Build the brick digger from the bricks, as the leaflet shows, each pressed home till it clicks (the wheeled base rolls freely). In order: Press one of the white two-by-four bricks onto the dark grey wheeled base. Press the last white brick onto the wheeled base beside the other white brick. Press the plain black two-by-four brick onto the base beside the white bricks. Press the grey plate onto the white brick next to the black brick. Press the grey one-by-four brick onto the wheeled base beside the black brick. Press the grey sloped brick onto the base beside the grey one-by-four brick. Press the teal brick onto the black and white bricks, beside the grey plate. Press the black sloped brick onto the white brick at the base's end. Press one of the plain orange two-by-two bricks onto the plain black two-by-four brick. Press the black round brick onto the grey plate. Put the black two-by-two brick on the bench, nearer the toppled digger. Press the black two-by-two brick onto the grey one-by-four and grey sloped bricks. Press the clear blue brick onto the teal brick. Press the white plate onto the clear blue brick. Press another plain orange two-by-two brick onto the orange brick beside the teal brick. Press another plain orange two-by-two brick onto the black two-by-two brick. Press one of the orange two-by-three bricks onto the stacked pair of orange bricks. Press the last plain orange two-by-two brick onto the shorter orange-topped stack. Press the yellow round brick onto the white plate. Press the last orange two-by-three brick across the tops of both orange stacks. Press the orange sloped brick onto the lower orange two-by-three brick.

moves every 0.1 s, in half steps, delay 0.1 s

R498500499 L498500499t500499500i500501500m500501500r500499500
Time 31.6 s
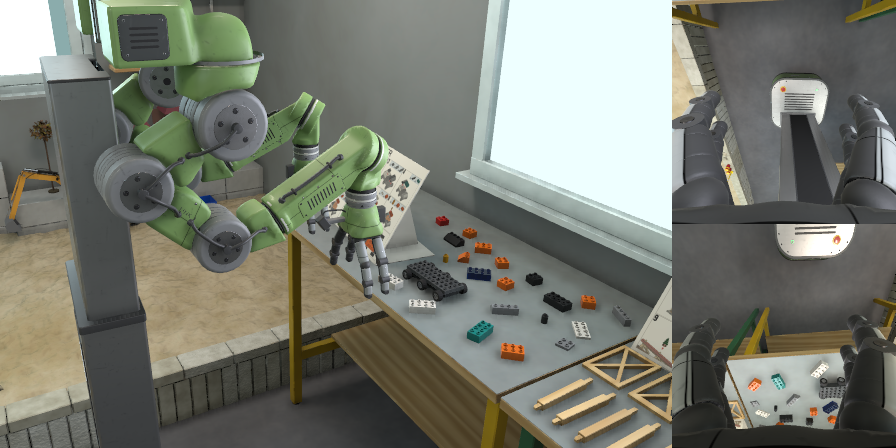C524 R514644522500600500456500590126t518426647i518574647m482574647r482426647e451609486 L484644594500600500545500410126t518574647i518426647m482426647r482574647e414609578

Lt500494500i500506500m500506500r500494500
Lt500488500i500512500m500512500r500488500
Lt500489500i500512500m500512500r500488500
Lt500491500i500511500m500511500r500489500
Lt500494500i500511500m500511500r500489500
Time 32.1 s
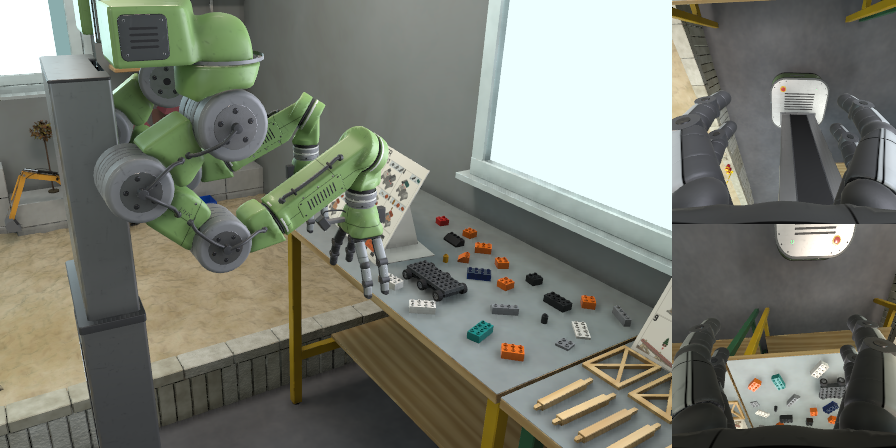C524 R514644522500600500456500590126t518426647i518574647m482574647r482426647e451609486 L484644594500600500545500410108t518562647i518439647m482439647r482561647e414609578

Lt500495500i500509500m500509500r500491500
Lt500495500i500504500m500504500r500496500
Lt500495500i500499500m500499500r500501500
Lt500496501i500512500m500512500r500488500
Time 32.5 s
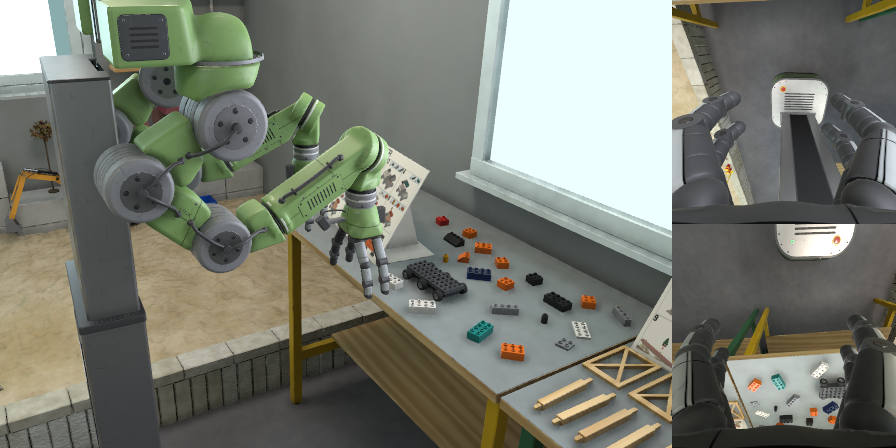C524 R514644522500600500456500590126t518426647i518574647m482574647r482426647e451609486 L484644594500600500545500410092t518555647i518447647m482447647r482553647e414609578

Lt500501500i500502500m500502500r500498500
L498498499t500499500
Lt500498499
hold
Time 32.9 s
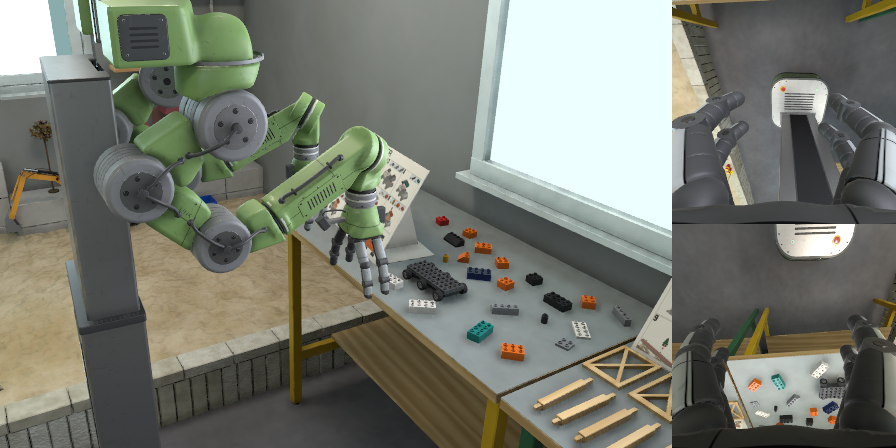C524 R514644522500600500456500590126t518426647i518574647m482574647r482426647e451609486 L484644594500600500545500410087t518553647i518450647m482450647r482550647e414609578

hold
B501500500
B508497502
L498500499 B521493504
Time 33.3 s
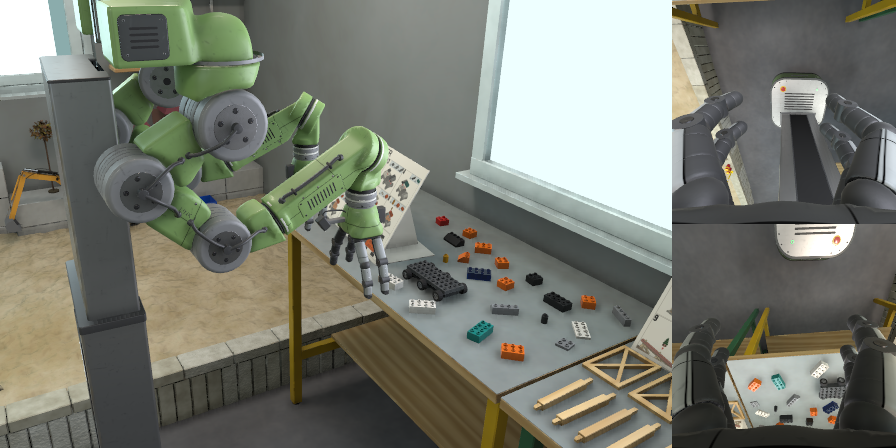C524 R514644522500600500456500590126t518426647i518574647m482574647r482426647e451609486 L484644594500600500545500410086t518551647i518449647m482449647r482551647e414609578

B535488507
B545484509
B551482510
B554482510
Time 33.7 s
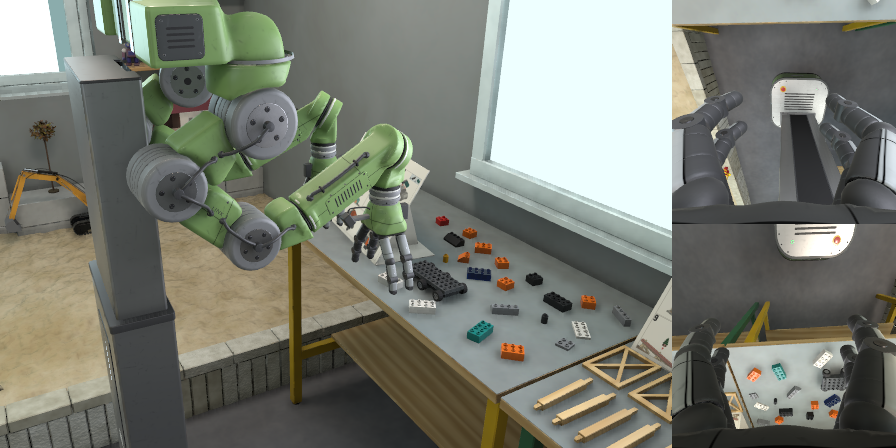C524 R529644526500600500454500589126t518426647i518574647m482574647r482426647e465609488 L498644597501600500546500411086t518551647i518449647m482449647r482551647e427609579

B551483510
B543485509
B532489507
R487494498 B519494504
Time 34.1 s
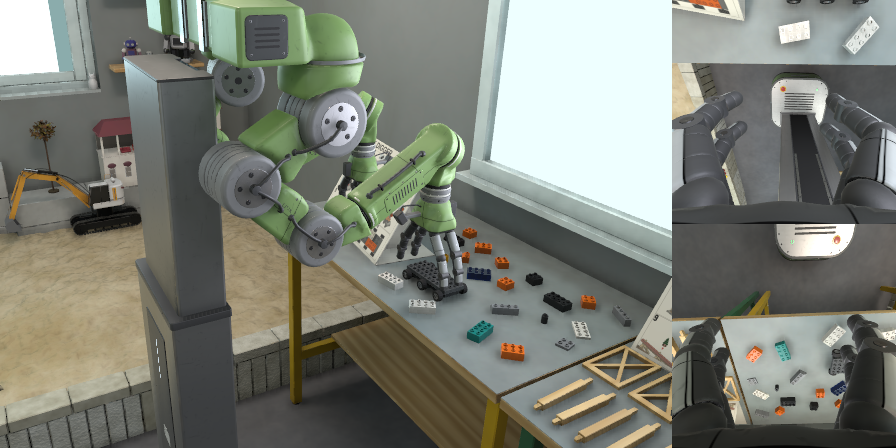C524 R552644532499600500451500587126t518426647i518574647m482574647r482426647e488609493 L519644602500600500549500413086t518551647i518449647m482449647r482551647e446609583

hold
hold
hold
hold
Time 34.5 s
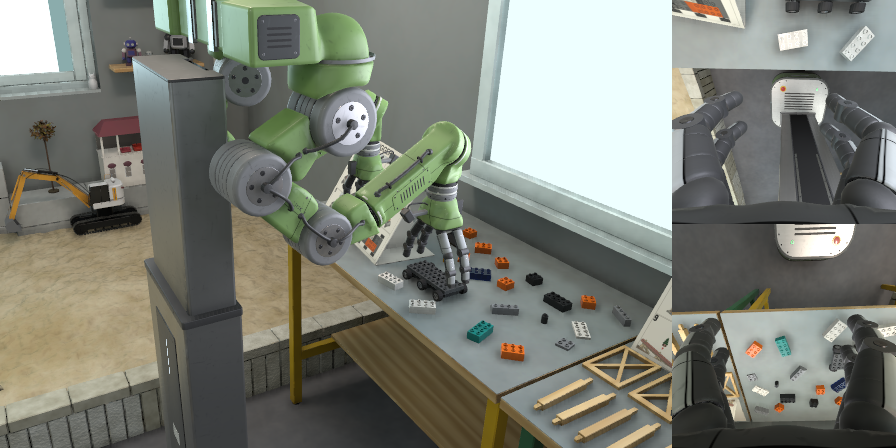C524 R553644533500600500451500587126t518426647i518574647m482574647r482426647e493609494 L520644603500600500549500413086t518551647i518449647m482449647r482551647e450609583

hold
hold
hold
hold
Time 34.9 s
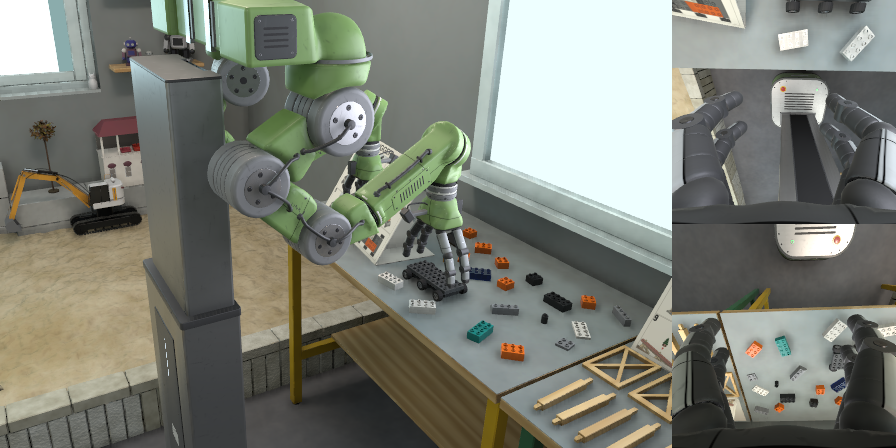C524 R554644533500600500451500587126t518426647i518574647m482574647r482426647e493609494 L520644603500600500549500413086t518551647i518449647m482449647r482551647e451609584

hold
L503518499500496500500
L514542503500492500500
L527572505500488500500e518546505
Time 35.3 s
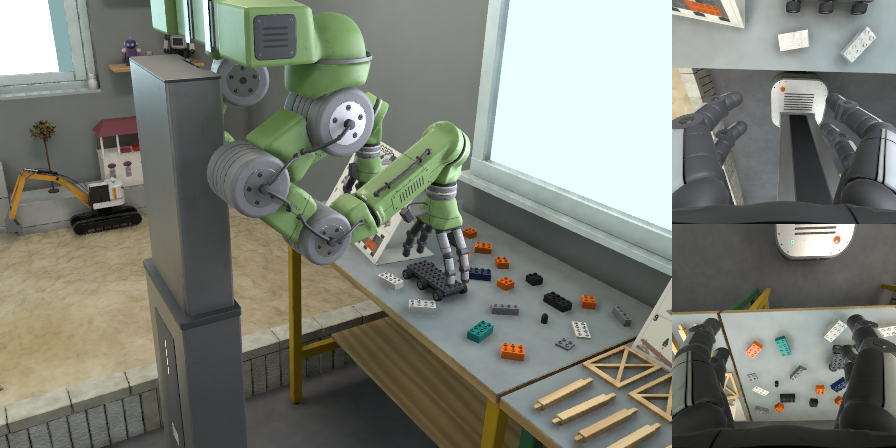C524 R553644533500600500451500587126t518426647i518574647m482574647r482426647e493609494 L521647603500600500551500414086t518551647i518449647m482449647r482551647e452610584

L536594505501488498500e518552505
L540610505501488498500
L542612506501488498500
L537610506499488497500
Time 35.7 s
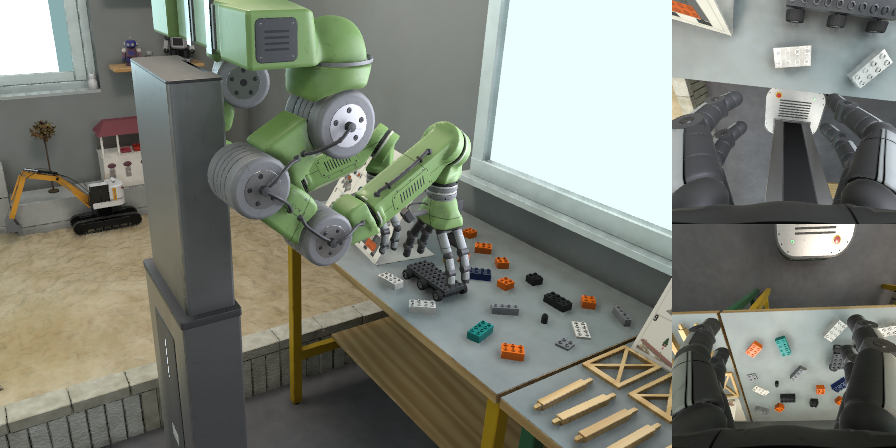C524 R554644533500600500451500587126t518426647i518574647m482574647r482426647e493609494 L529667604499600500558501419086t518551647i518449647m482449647r482551647e456621585

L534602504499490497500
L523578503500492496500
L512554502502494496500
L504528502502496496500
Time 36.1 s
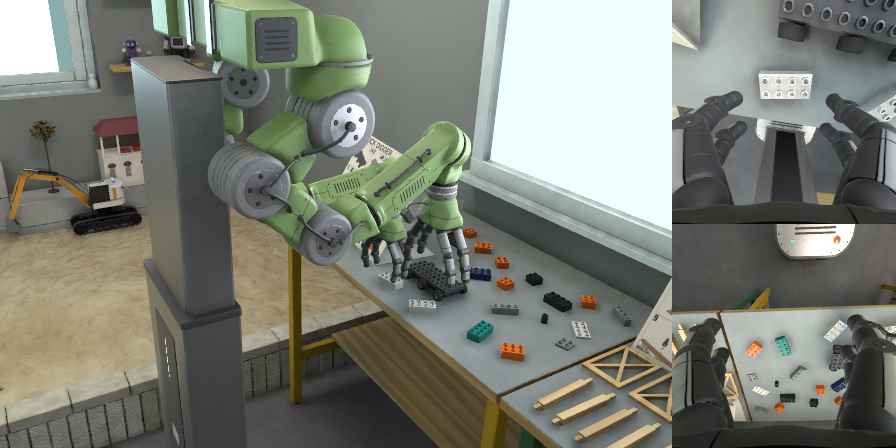C524 R554644533500600500451500587126t518426647i518574647m482574647r482426647e493609494 L535686605499600500563500423086t518551647i518449647m482449647r482551647e461630586

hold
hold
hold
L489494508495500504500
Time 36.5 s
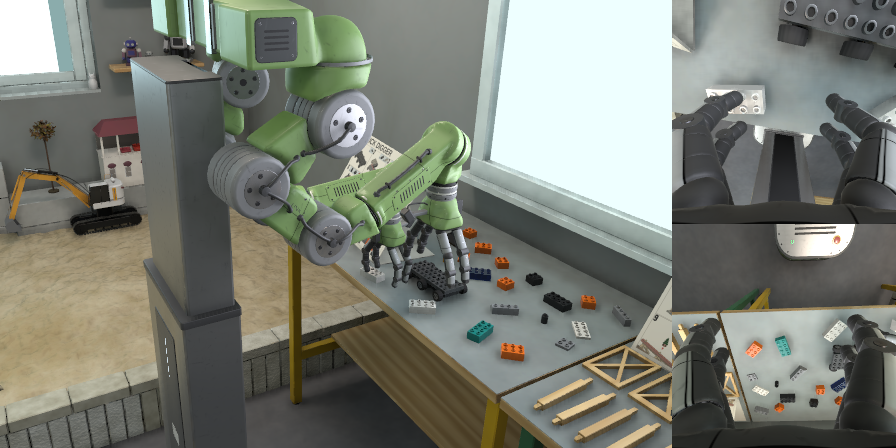C524 R553644533500600500451500587126t518426647i518574647m482574647r482426647e493609494 L536688605500600500564500423086t518551647i518449647m482449647r482551647e461631586

L478490516490500511500
L467486528488498514500
L460488533487498516500
L466498527489500512500
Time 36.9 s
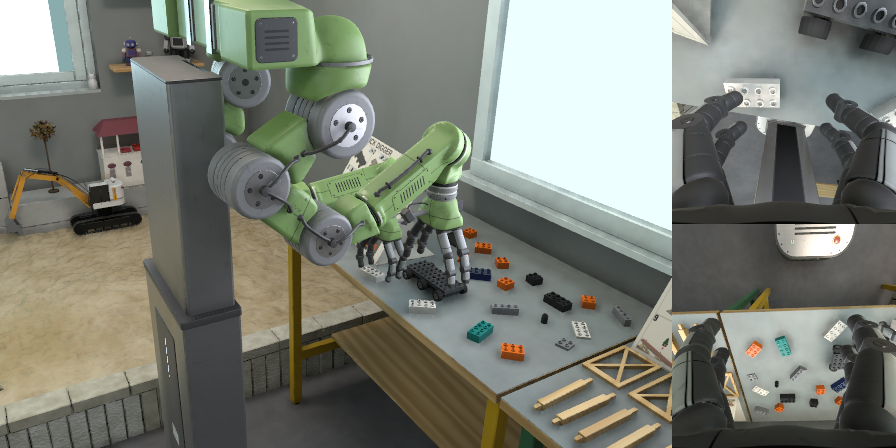C524 R554644533500600500451500587126t518426647i518574647m482574647r482426647e493609494 L531686609493600493565500424086t518551647i518449647m482449647r482551647e462630587

L478508516493500510500
L490508506
hold
L498500499
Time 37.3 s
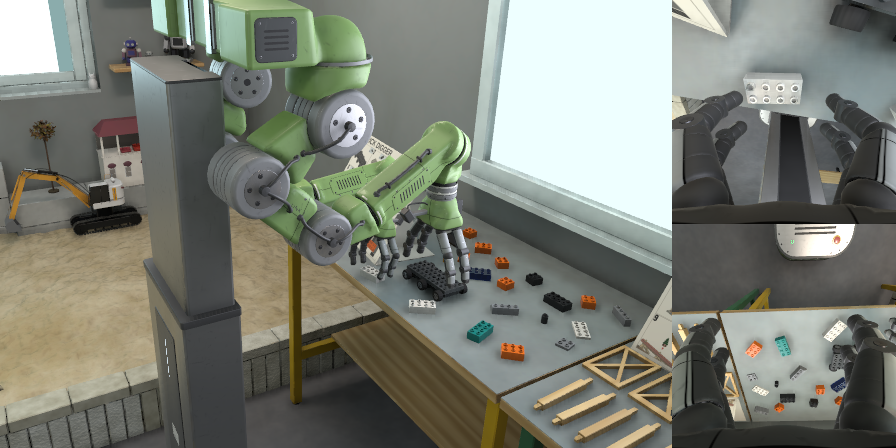C524 R554644533500600500451500587126t518426647i518574647m482574647r482426647e493609494 L527687612487599489565500424086t518551647i518449647m482449647r482551647e464628589

hold
R502500501t500503500i500498500m500498500r500502500 L499498497500498500500
R516502508t500508500i500492500m500492500r500508500 L506490489501488498500
R536506518500498500500t500512500i500488500m500488500r500512500 L514482478502478496500
R563516526500494500500t500510500i500489500m500489500r500511500 L531482453505466494500
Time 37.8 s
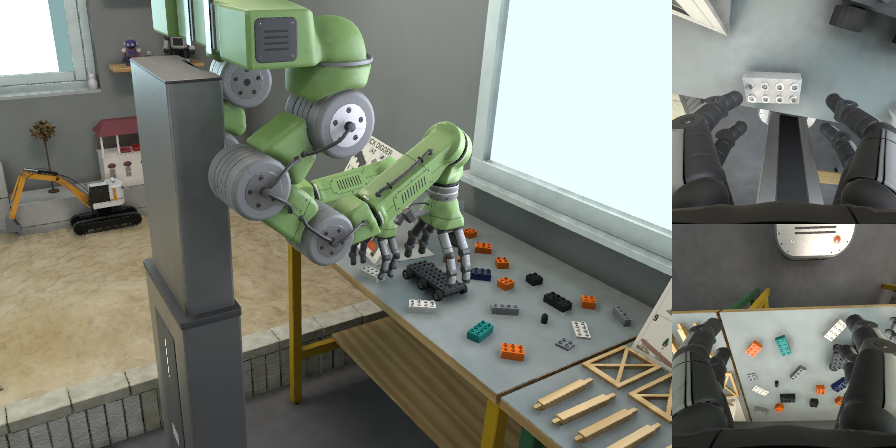C524 R555644534500600500451500587125t518430647i518571647m482571647r482429647e495609495 L527687612488599489567500426086t518551647i518449647m482449647r482551647e464628589

R584530525501492498500t500508500i500489500m500489500r500511500 L547488430507460495500
R595550513501490498500t500506500i500489500m500489500r500511500 L558496413507458495500
R596568498501490498500t500505500i500496500m500496500r500504500e560534527 L564500407507460495500e513506493
R583582478501490498500t500505500i500496500m500496500r500504500 L565502405507460495500
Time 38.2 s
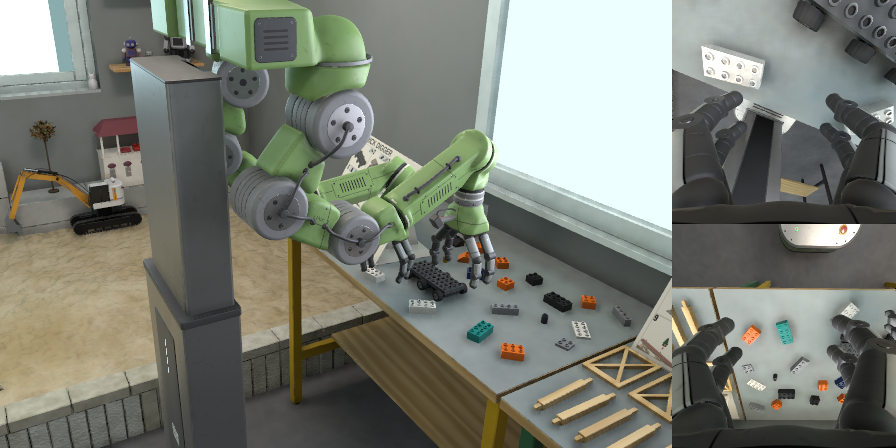C524 R571651538499600499446500584098t518442647i518556647m482556647r482444647e508614503 L536684599494599491585500447086t518551647i518449647m482449647r482551647e465630587

R567590462502488496500t500501500i500497500m500497500r500503500 L563502404507460495500
R546590450502488496500t500507501i500482500m500482500r500518500 L559506411506460497500
R530582446502488496500t500501500i500498500m500498500r500502500 L552510421506462497500
R517562455500490496500t500504500i500496500m500496500r500504500 L538512443506468497500
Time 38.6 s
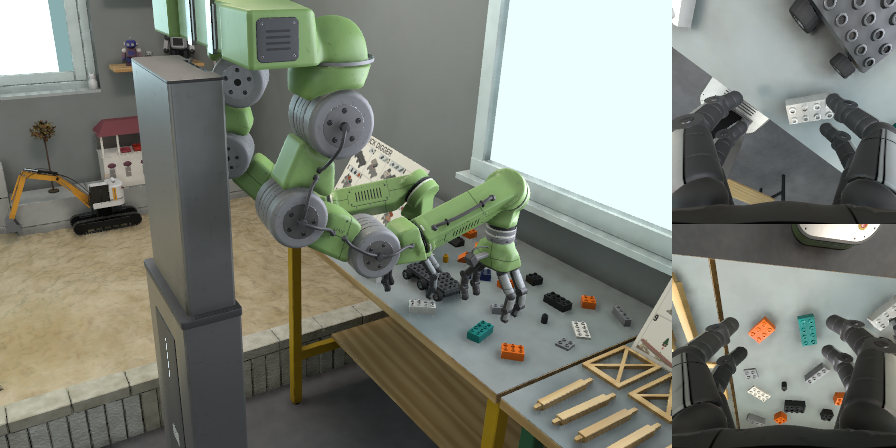C524 R586669532498600500440499580087t518446647i518549647m482549647r482451647e516621504 L550685580498600496596501473086t518551647i518449647m482449647r482551647e474631583

R506542467500492496500t500500499i500507499m500507499r500493499 L522514466504476497500
R499520484 L507510486501486498500
R496506495
Ri500502500m500502500r500498500
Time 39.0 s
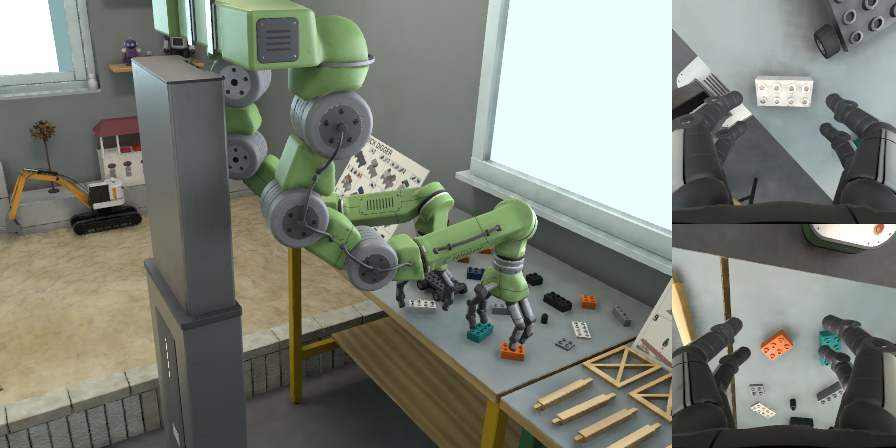C524 R588679525499600500435500576083t518449647i518549647m482549647r482451647e515626502 L556688571499600500600501491086t518551647i518449647m482449647r482551647e479631580

hold
hold
hold
hold
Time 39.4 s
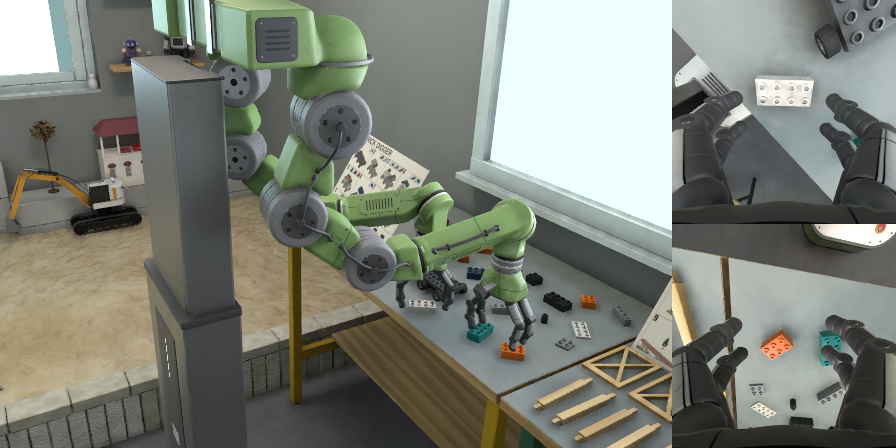C524 R588679525500600500435500576086t518449647i518551647m482551647r482449647e515626502 L556688572500600500600500491086t518551647i518449647m482449647r482551647e479631580

hold
hold
L497508501t500493500i500505500m500505500r500495500
L497518501t500487500i500510500m500510500r500490500
L497524501t500488500i500511500m500511500r500489500
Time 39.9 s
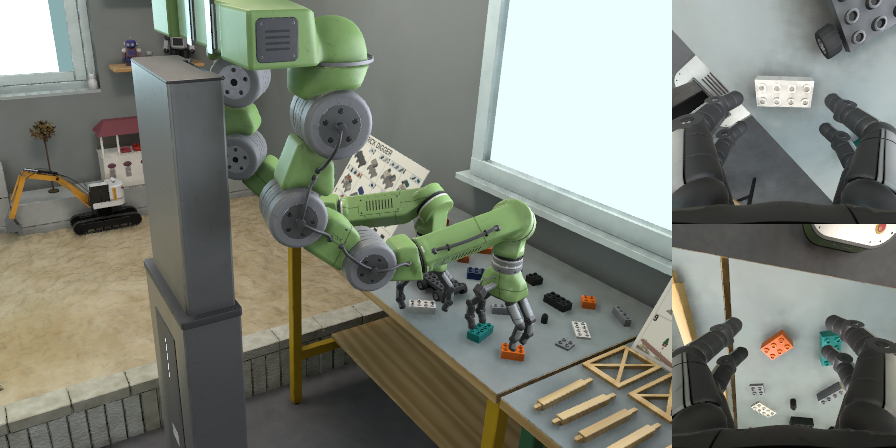C524 R588679525500600500435500576086t518449647i518551647m482551647r482449647e515626502 L556690572500600500600500491080t518547647i518451647m482451647r482549647e479631580

L498520499i500511500m500511500r500489500
L498514499t500495500i500512500m500512500r500488500
L497506501501500498500t500491500i500507500m500512500r500488500
L497502501t500501500i500499500m500512500r500488500
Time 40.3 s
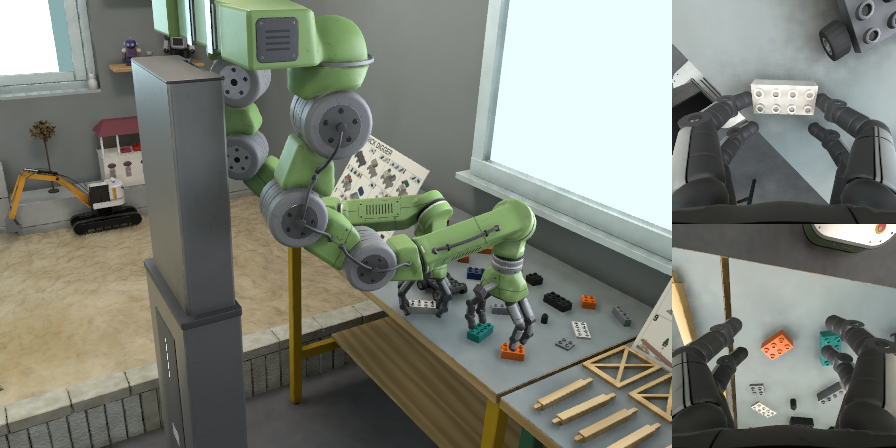C524 R588679525500600500435500576086t518449647i518551647m482551647r482449647e515626502 L556693571500600500600500491060t518538647i518462647m482465647r482535647e479632580

Lt500495499i500508498m500506498r500494498
Lt500485496i500525494m500518494r500482494
Lt500473492i500539487m500529487r500471487
Lt500471491i500542485m500530486r500470486
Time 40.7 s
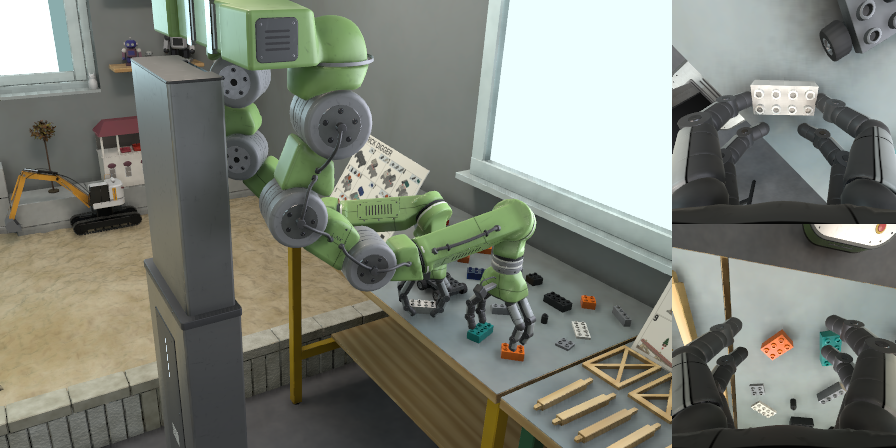C524 R588679525500600500435500576086t518449647i518551647m482551647r482449647e515626502 L556693572500600500600500491058t518537646i518463646m482480644r482520644e479632580

Lt500468490i500545483m500522490r500478490
Lm500512496r500488496
L497496501
L499480502500498500500i500545484
L503462504500494500500
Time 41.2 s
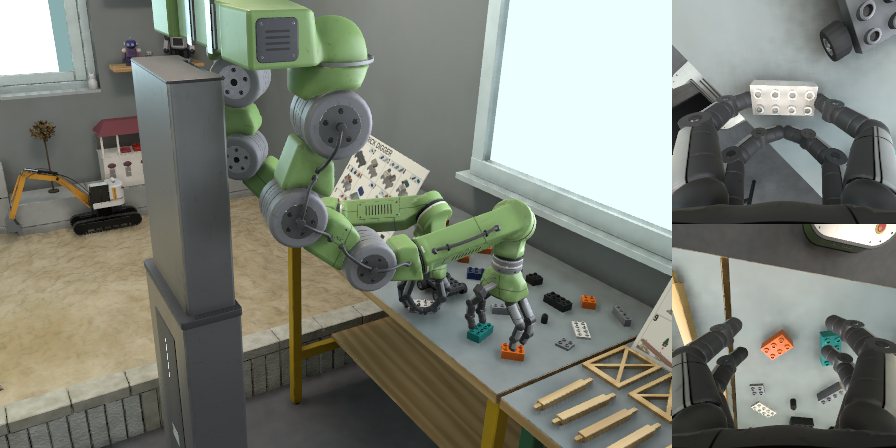C524 R588679525500600500435500576086t518449647i518551647m482551647r482449647e515626502 L556693572500600500600500491057t518536646i518463646m482495639r482505639e479632580

L517446515500480500500
L535440529500464500500
L558450548500452500500
R498498499 L574468561500448500500
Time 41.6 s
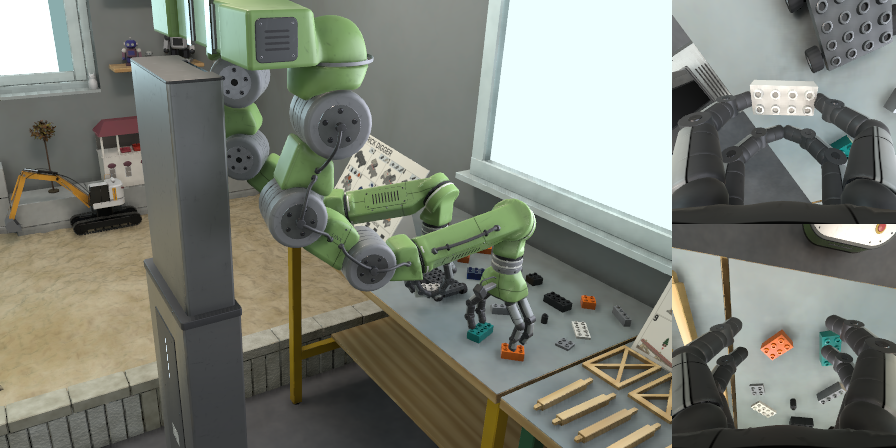C524 R588679525500600500435500576086t518449647i518551647m482551647r482449647e515626502 L561682576501600500600499509057t518536646i518463646m482495640r482505640e483629580

L576488562500450500500
L568502555500454500500
L545514539500464500500
L523518521501474498500
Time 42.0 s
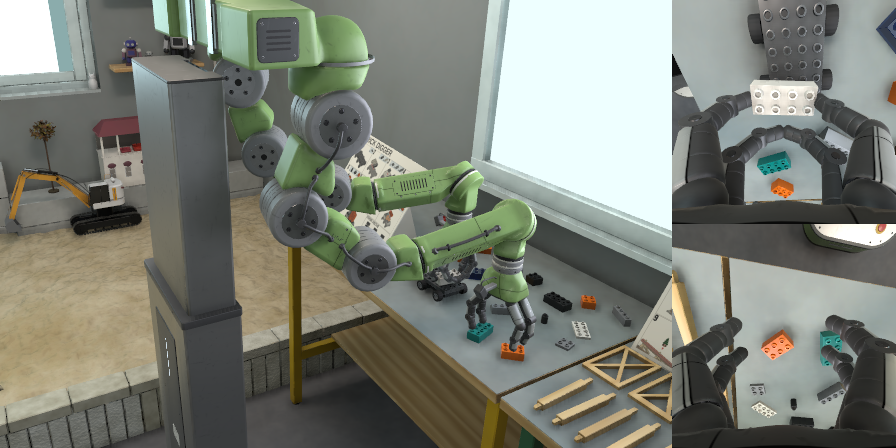C524 R588679525500600500435500576086t518449647i518551647m482551647r482449647e515626502 L576681588499600500590501543057t518536646i518463646m482495640r482505640e498623584

L507514508
hold
hold
hold
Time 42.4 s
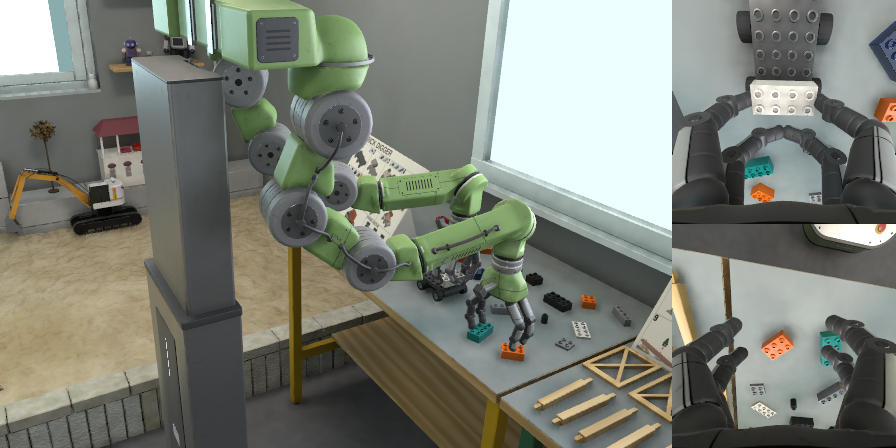C524 R588679524500600500435500576086t518449647i518551647m482551647r482449647e514626502 L578683590500600500587500550057t518536646i518463646m482495640r482505640e501621586

L498500499
L498502499500498500500
L498502499
L496504500
